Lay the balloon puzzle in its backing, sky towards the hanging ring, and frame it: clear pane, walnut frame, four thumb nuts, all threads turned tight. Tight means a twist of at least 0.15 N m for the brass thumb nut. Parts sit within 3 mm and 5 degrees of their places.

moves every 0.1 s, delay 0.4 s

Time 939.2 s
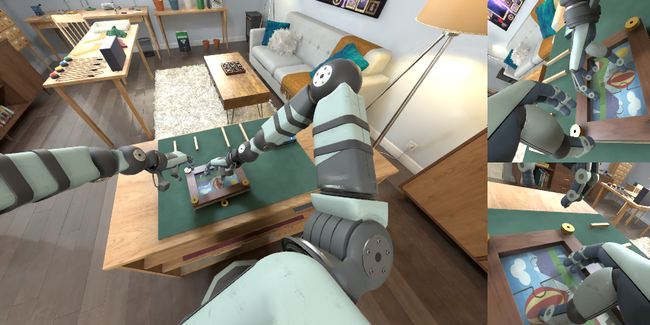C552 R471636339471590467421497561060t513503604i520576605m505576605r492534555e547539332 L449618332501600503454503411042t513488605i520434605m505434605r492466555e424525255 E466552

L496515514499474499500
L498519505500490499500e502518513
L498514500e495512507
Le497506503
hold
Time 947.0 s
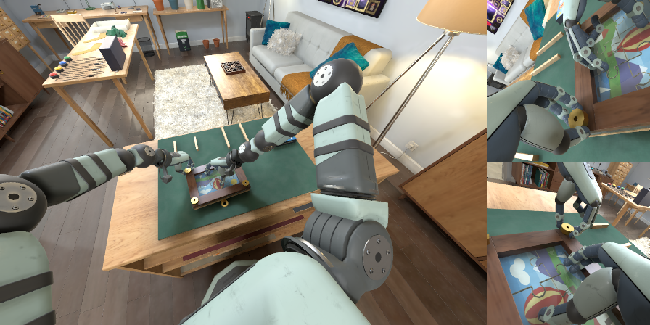C552 R471636338471590467421497561060t513503604i520576605m505576605r492534555e547539332 L444635346501600501439501421015t515476604i524446605m504451604r491464547e423546268 E466552

L502501497499503500500t498471487i493522491m501511495
hold
Li491522490
hold
Li488522490m500511495
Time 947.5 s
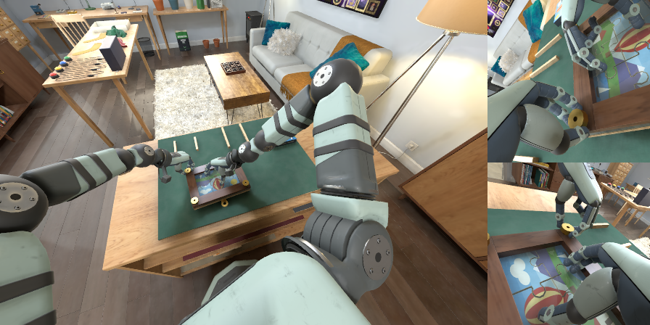C552 R471636338471590467421497561060t513503604i520576605m505576605r492534555e547539332 L444635345501600501438501422015t514475604i524446605m504451605r491464547e423546268 E466552

L502501497500502500500
L502501497500506500500
L502501497499510500500
L501501497499508500500
L501501497499504500500
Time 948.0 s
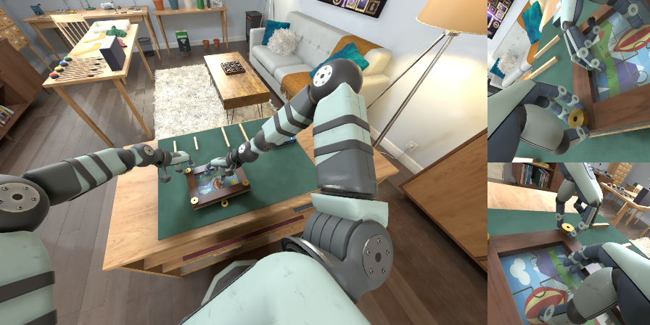C552 R471636338471590467421497561060t513503604i520576605m505576605r492534555e547539332 L444635346501600501437501423015t514476604i525447605m504451605r491464547e423547268 E466552

hold
hold
hold
L502501497499502500500t497471487i494524489m501511494
hold
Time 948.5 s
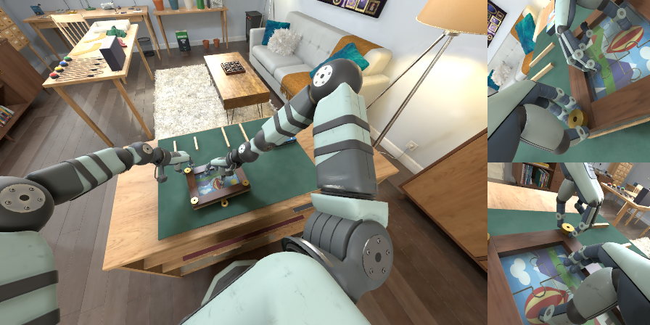C552 R471636338471590467421497561060t513503604i520576605m505576605r492534555e547539332 L444635346501600501429501429015t515475604i522445606m503451605r491464547e423549269 E466552

hold
Lt505474488i492526487
Rm497496502 Lt511477491i491529486m500511496
Lt513481492i494518494m500512494
Lt513482492i496517494m500511494
Lt512489497i497512496m501505496r501500502
Lt511504502i497503498m502495499r501501504
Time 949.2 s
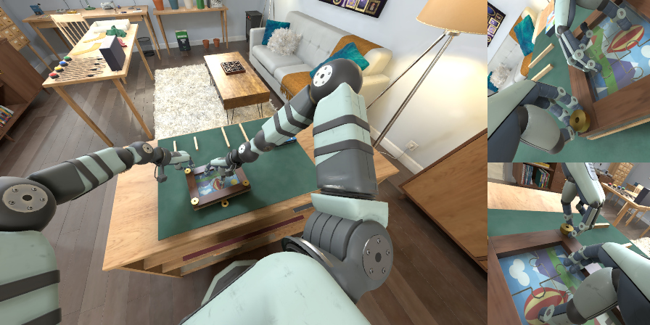C552 R471636338471590467420497561060t513503604i520576605m506575605r492534555e547539331 L444635346501600501428501430000t502463599i523449605m504455603r491464547e423549269 E466552

Rm496497501 Lt510514504i500495499m502487501r501502508
Lt510517505i500494500m501486502
Lt512517505i499495500m501488502
L501501497500500500500t512511503m500496501r500500502
Lt506504501i499498500
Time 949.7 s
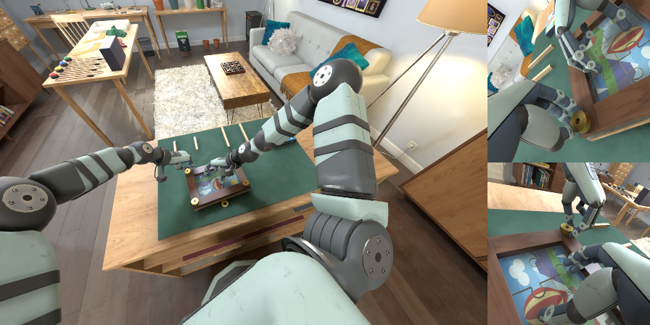C552 R471636338471590467420497561060t513503604i520576605m506575605r492534555e547539332 L444634346501600501428501430000t502463600i521448606m504455604r492464548e423549269 E466552

Lt500498500
Lt497496499m500501500
L499500500m500501500
L499497500
L499493500m500501500
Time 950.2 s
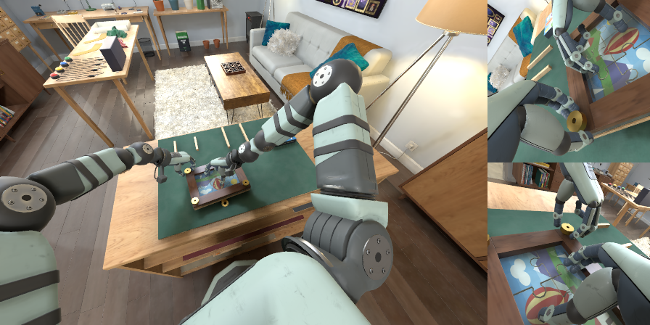C552 R471636338471590467421497561060t513503604i520576605m505576605r492534555e546539332 L444635345501600500428501431029t515483605i520442605m505441605r492466555e423549270 E466552

L500490500i500501500
Rm497497502 L500490499t500502500i500499500m500498500
L500494499t500506500i500495500m500494500
L500496500t500507500i500494500m500492500
Lm500494500
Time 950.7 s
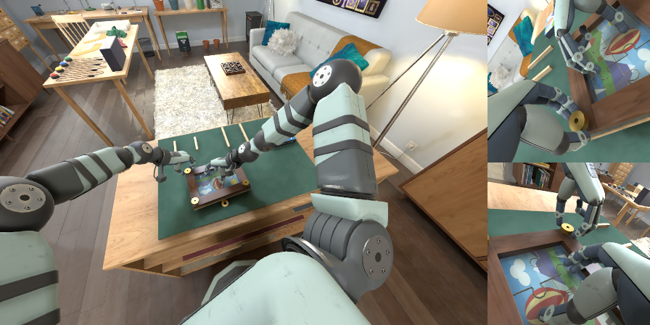C552 R471636338471590467420497561060t513503604i520576605m505576605r492534555e546539332 L444633345501600500428501431025t513479604i520441605m505442605r492466555e423548269 E466552

hold
hold
hold
hold
hold
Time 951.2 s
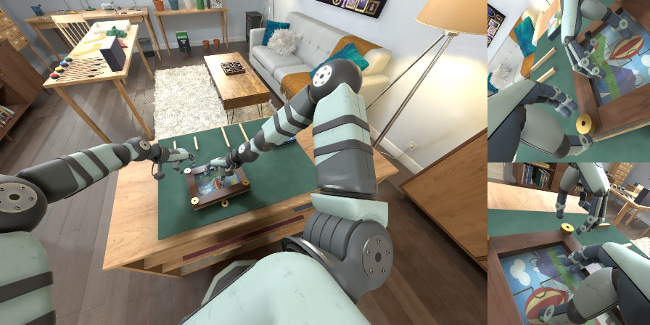C552 R471636338471590467420497561060t513503604i520576605m505576605r492534555e546539332 L444630345501600500428501431037t513485604i520436605m505436605r492466555e423546268 E466552

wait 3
L501489499
L501478498
L502472493
L505474486500497500500t500502500i500498500m500499500
L511481473502490499500
Rm498498501 L517491461503483499500m500499500e500461472
L519497453502478499500
L521500450500476500500
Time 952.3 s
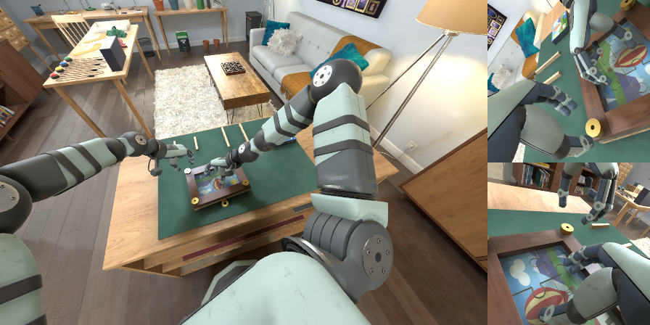C552 R471636338471590467420497561060t513503604i520576605m505575605r492534555e546539332 L445623344501600500428501431039t513486604i520435605m505435605r492466555e423541266 E466552

L519504454498478500500
L517510460497481499500
Rm497497502 L511517474497488499500
L504521489498495500500
L500516498
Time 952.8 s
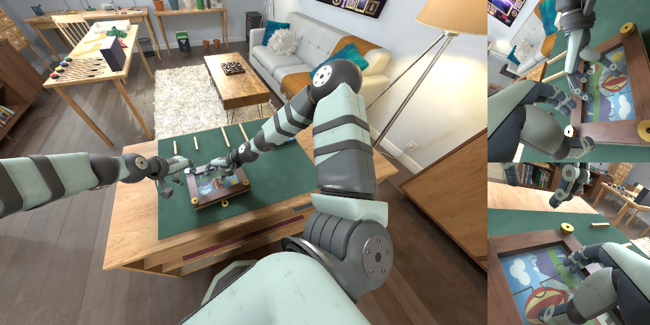C552 R471636338471590467421497561060t513503604i520576605m506576605r492534555e546539332 L453618324501600504454504411042t512488604i520434605m505434605r492466555e426521252 E466552

Rm497496501 L499507500
hold
hold
L500505500
Rm496497502 L500510500
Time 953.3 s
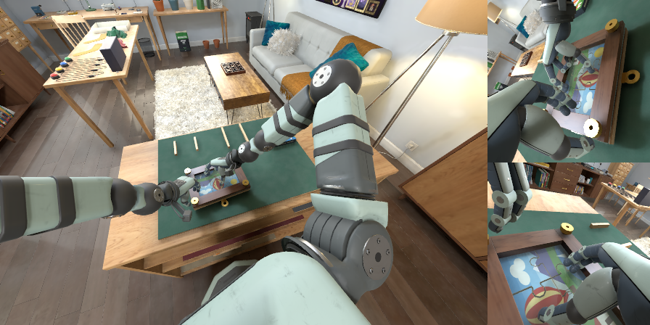C552 R471636338471590467421497561060t513503604i520576605m506576605r492534555e546539332 L458625312501600500472501404042t512488604i520434605m505434605r492466555e431519253 E466552

L499512500
L499513499
L499513500
L500512500
L500507500
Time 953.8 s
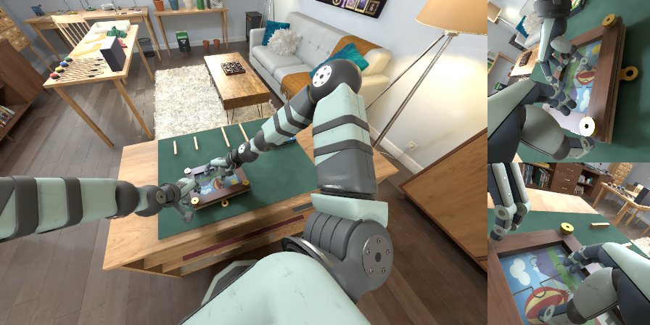C552 R471636338471590467421497561060t513503604i520576605m506576605r492534555e546539332 L458628312501600500472501404042t512488604i520434605m505434605r492466555e431520255 E466552

hold
hold
Lt500498500i500502500m500502500
Lt500495500i500505500m500505500
Lt500495500m500505500
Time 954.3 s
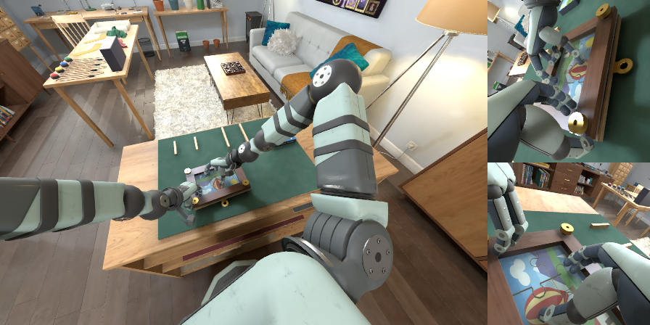C552 R471636338471590467421497561060t513503604i520576605m505576605r492534555e546539332 L458634312501600500472501404042t512488604i520434605m505434605r492466555e430525258 E466552

Rm497497501 Lt500495500i500505500m500505500
Lt500496500i500505500m500505500
Lt500496500i500505500m500505500
Lt500496500i500505500m500505500
Lt500496500i500505500m500505500
Lt500496500i500505500m500505500
Lt500498500i500501500m500501500
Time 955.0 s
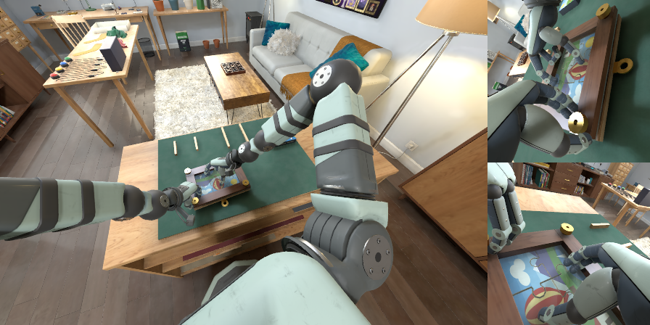C552 R471636338471590467421497561060t513503604i520576605m505576605r492534555e546539332 L457634312501600500472501404030t513482604i520440605m505440605r492466555e430525258 E466552

Lt501488497i499506498m500505497r500500499
Lt502476492i498512496m499511495r500500497
Lt504468485i498517493m499516492
Lt504469486i498516494
Lt504469486i497517494m500516493r500500498
Lr500500498
Lr500500498
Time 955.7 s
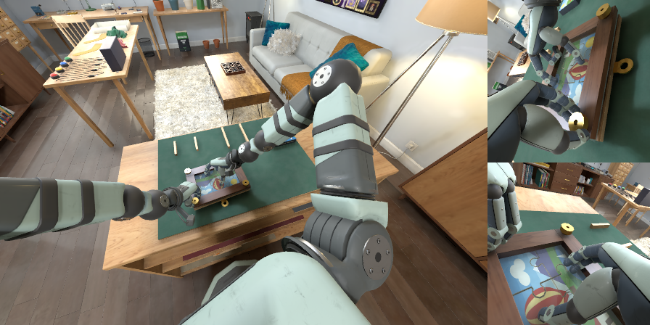C552 R471636338471590467421497561060t513503604i520576605m505576605r492534555e546539332 L457634312501600500472501404019t513477604i520446605m505446605r492466554e430525258 E466552

hold
Li498518493r500500498
L499500499500506500500
L500500499500516500500
L500500499500524500500r499499498
L500500498500527500500
L500500498500522500500t499469485m500514493
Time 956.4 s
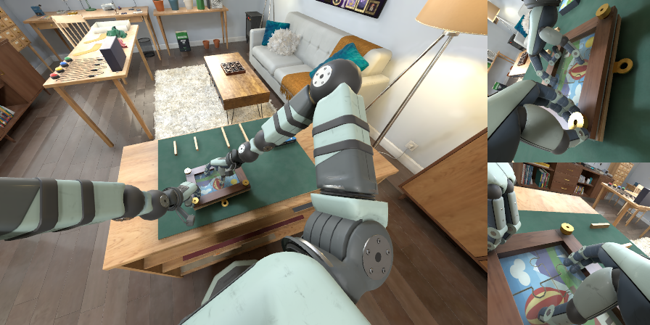C552 R471636338471590467421497561060t513503604i520576605m505576605r492534555e546539332 L458634312501600500472501404018t513476604i519446605m505447605r492466550e430525258 E466552

Rm497498502 L501500498500511500500
Lt494470486r500499499
L502500497
hold
L502500497499502500500t492470486m499513494
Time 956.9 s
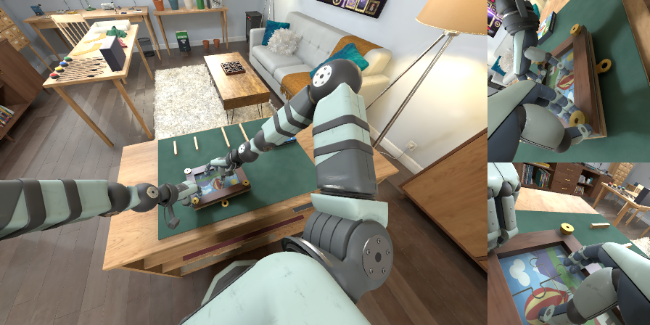C552 R471636338471590467420497561060t513503604i520576605m505575605r492534555e546539332 L457634312501600501439501421016t519476604i518445606m505449605r491465548e423528257 E466552

L502500497499505500500
L502500497500505500500t491470486
Rm496499502
Lt490470486
L501500497499501499500
hold
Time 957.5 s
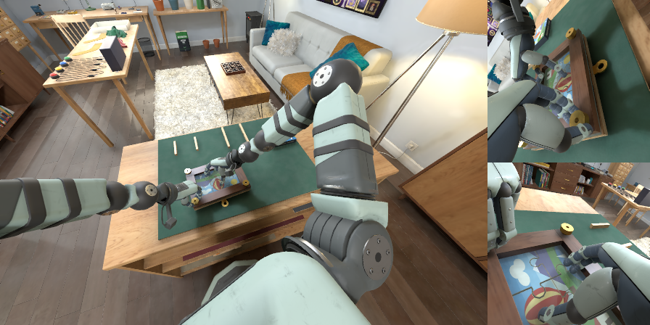C552 R471636338471590467421497561060t513503604i520576605m505575605r492534555e546539332 L457634312501600501434501425016t520475604i518445606m505449605r491464547e423528258 E466552

Lt490470485
L501500498499502500500
L501500498499504500500
L501500498500505500500t490470486m500514493
hold
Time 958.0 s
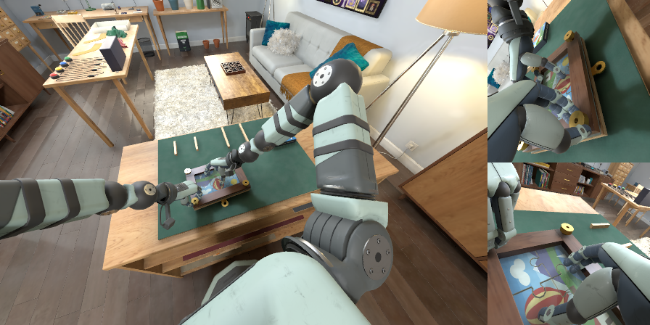C552 R471636338471590467420497561060t513503604i520576605m505576605r492534555e546539332 L457634312502600501433502426017t517475604i518445606m504448605r491464547e422529257 E466552

hold
Lt503476490i499520492
L500500495t514488495i499519493m499514493
Lt512493499i499515495m499512494r500500501
Lt509504503i499506498m501504497r500501504
